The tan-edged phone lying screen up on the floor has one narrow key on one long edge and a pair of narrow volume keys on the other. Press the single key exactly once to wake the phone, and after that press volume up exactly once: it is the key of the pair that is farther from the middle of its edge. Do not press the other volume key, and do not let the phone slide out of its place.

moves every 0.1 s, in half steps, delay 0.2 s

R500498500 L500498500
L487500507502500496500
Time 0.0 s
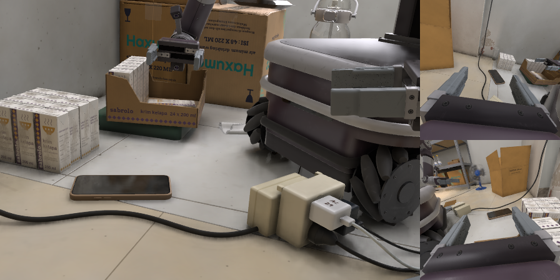C519 R483539488495506400400496505094e516478526 L540526375404514526525496597094e592455334

L466504521507500487500
L443508537508502479500
L428510551504502474500
L421514560497502470500
L421516562489502471500
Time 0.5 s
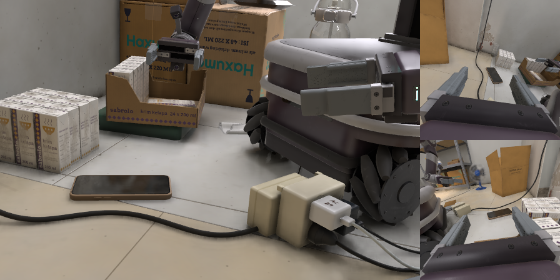C519 R483539488495507400400496505094e516478526 L531527381407523527525489596094e579453337

L421518560482502476500
L421522558476502480500
L421524556472500483500
L421528554468498485500
L421530552469496489500
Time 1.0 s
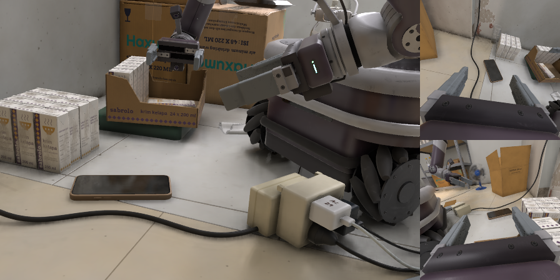C519 R483539488495507400400496505094e516478526 L509533396415547524525496597094e540443364

L420534550469492489500
L422540546475486488500
L424546545481480488500
L426552543489474487500
L431560539497470486500
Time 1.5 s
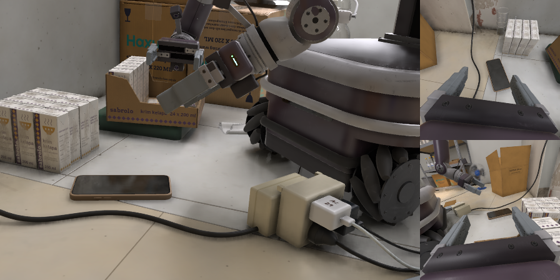C519 R483539488495507400400496505094e516478526 L487543409420560505519518597094e525440403

L439568534504468484500
L448574527510470483500
L462570520515474485500
L475560512515480487500
L485544507515486489500
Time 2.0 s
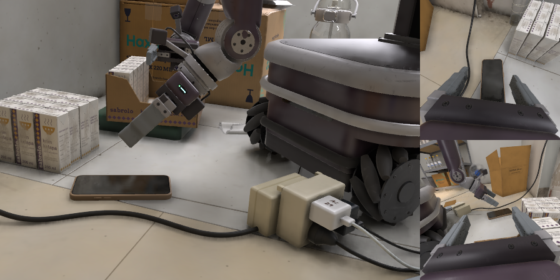C519 R483539488495507400400496505094e516478526 L470561418430570487496514599094e524451424

L490532505513490493500
L496518502508494495500
L500506500
hold
hold
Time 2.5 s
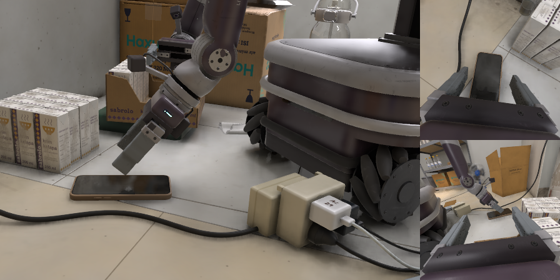C519 R483539489495506400400496505094e516478526 L467570420437577487486505599094e525460425

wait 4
L489510495500498500500
L479522492
L479536492
L485542495500498502500
L492536499
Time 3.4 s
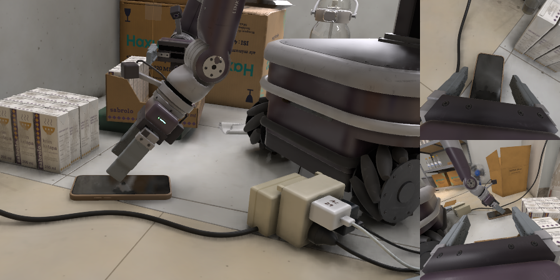C519 R483539488495506400400496505094e516478526 L464574419437577487485505599094e525464424

L494522501
L496510500
hold
hold
hold
